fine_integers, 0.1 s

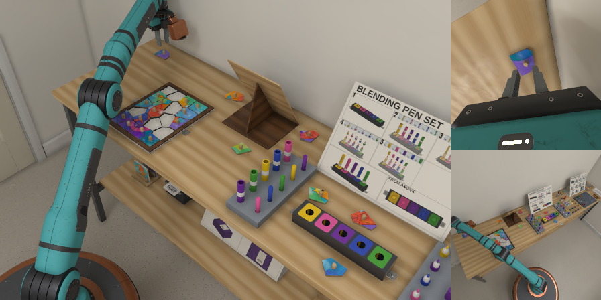R 583 875 65, 0 -1 -100, 92 40 0, 27. Base. Camera 370 -842 1092, 19 69 -69, 96 -27 -1
58325,87532,6467,17201,26189,-83,2675,0,0,0

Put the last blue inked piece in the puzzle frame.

58324,87753,6302,17248,26288,9,2675,-3,-19,1
